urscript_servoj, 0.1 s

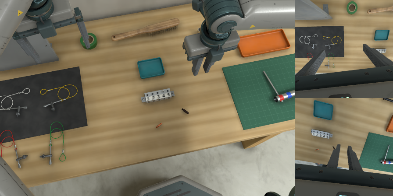R joints 102 41 -83 118 -75 99 -97, 507 -177 166, -1 -1 -100, -7 -100 1, 24. L joints 100 30 -72 83 -84 114 -124, 653 187 247, 0 0 -100, 0 -100 0, 128. Torso joints 576. Camera 211 98 890, 34 -12 -93, -33 -94 0
servoj([1.7803, 0.7078, -1.4465, 2.0528, -1.3067, 1.7330, -1.7007]) # right
rq_move(207) # right
servoj([1.7492, 0.5157, -1.2603, 1.4453, -1.4582, 1.9824, -2.1646]) # left
rq_move(0) # left
set_torso([0.576])

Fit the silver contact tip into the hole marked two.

servoj([1.7216, 0.5659, -1.4928, 2.0049, -1.3885, 1.6603, -1.5804]) # right
servoj([1.7494, 0.5169, -1.2595, 1.4472, -1.4572, 1.9827, -2.1637]) # left
